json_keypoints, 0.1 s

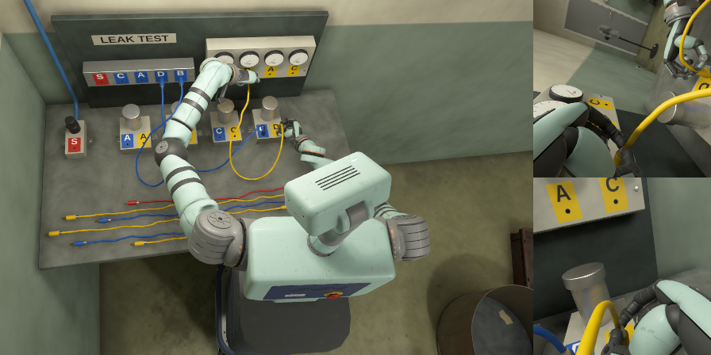R 537 -7 70, 38 75 -54, 89 -45 1, 0, tips 16 27 89, 16 42 91, 6 37 53. L 627 111 205, 44 -13 -89, -10 98 -20, 0, tips 17 -30 89, 16 -45 91, 5 -38 53. Base. Camera -236 260 1340, 40 -15 -90, -6 -99 14
{"right": {"points": [491.0, -96.7, 134.8, 527.9, -2.3, 69.7, 545.8, -11.3, 69.9], "thumb": [16.3, 27.2, 88.8], "index": [16.3, 42.4, 90.8], "middle": [5.6, 37.4, 53.0]}, "left": {"points": [573.7, 127.6, 311.2, 626.0, 121.2, 202.9, 628.0, 101.7, 206.9], "thumb": [17.0, -29.6, 89.2], "index": [16.0, -44.9, 91.3], "middle": [5.0, -37.5, 52.9]}, "base": [0.0, 0.0, 0.000]}

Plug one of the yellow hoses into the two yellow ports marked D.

{"right": {"points": [491.3, -96.8, 128.2, 527.7, -3.0, 62.0, 545.5, -12.0, 62.1], "thumb": [16.6, 41.3, 83.6], "index": [18.8, 29.7, 83.1], "middle": [5.6, 37.4, 52.9]}, "left": {"points": [578.2, 128.2, 310.7, 630.0, 122.1, 202.1, 632.1, 102.6, 206.1], "thumb": [17.0, -43.4, 83.5], "index": [18.4, -32.5, 83.7], "middle": [5.0, -36.8, 53.7]}}
